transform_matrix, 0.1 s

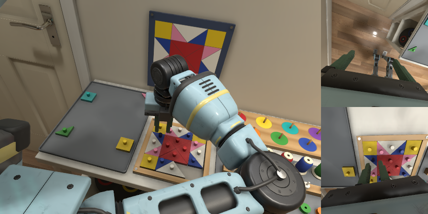R 461 -358 65, -1 1 -100, 11 -99 -1, 23. L 421 223 241, 0 0 -100, 0 -100 0, 110. Camera 29 -382 579, 71 6 -70, 14 -99 6
right matrix: 0.994 0.112 -0.007 0.461 0.112 -0.994 0.009 -0.358 -0.006 -0.009 -1.000 0.065; gripper: 0.023
left matrix: 1.000 0.002 0.000 0.421 0.002 -1.000 0.001 0.223 0.000 -0.001 -1.000 0.241; gripper: 0.110

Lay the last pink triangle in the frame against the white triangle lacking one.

right matrix: 0.997 0.077 -0.006 0.506 0.077 -0.997 0.009 -0.339 -0.006 -0.009 -1.000 0.068
left matrix: 1.000 0.000 -0.001 0.421 0.000 -1.000 0.000 0.223 -0.001 0.000 -1.000 0.241
